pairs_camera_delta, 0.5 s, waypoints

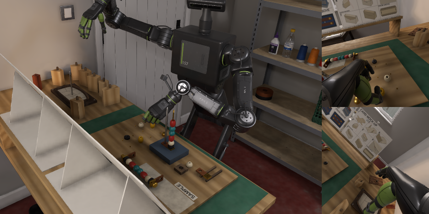R -310 -348 1406, -5 86 50, -61 37 -70, 96, tips 15 -12 123, 21 106 124, 4 106 125, -13 107 122, -28 104 102. L -52 60 1391, -37 62 69, 67 -34 66, 23, tips 16 -20 106, 16 -73 108, 7 -44 74, -10 -40 66, -22 -39 59. Base. Camera 817, 5 -87 -50

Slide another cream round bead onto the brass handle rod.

R: position x=+1 y=+0 z=-1 | L: position x=-41 y=+24 z=+36 rotation rx=-0.3 ry=+0.6 rz=-0.1 grip=+1 index index_x=+0 index_y=+0 index_z=+0 middle middle_x=+0 middle_y=+0 middle_z=+0 ring ring_x=+0 ring_y=+0 ring_z=-1 little little_x=+0 little_y=+0 little_z=-1 | base forward=+0 left=+0 turn_left=+0.0
